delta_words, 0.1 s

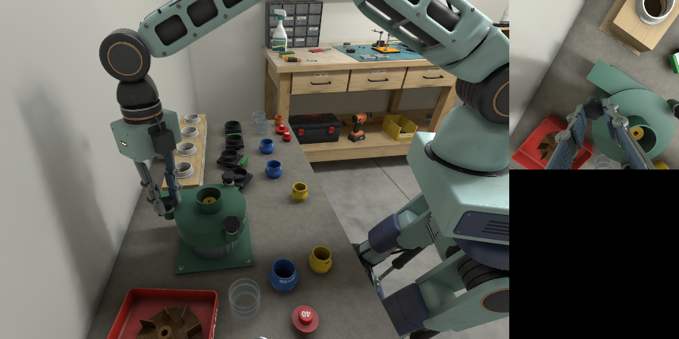R -189 362 418, 1 100 -1, 58 1 81, 28. Base. Camera 505, -1 57 82, 100 2 0

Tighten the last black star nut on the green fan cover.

R cw 27 close 28 B500500500
